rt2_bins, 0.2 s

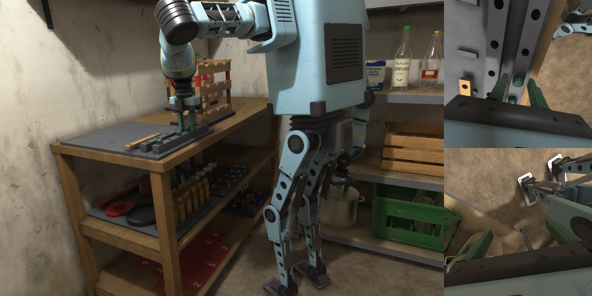R -26 -262 432, 6 13 -99, 31 94 14, 110. L 214 448 897, 0 0 -100, -91 -42 0, 41. Base. Camera -734 999 1172, 76 -57 -32, -61 -79 -4

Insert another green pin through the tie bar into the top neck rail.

0 128 128 128 128 128 128 0 128 128 127 128 128 128 159 128 128 128
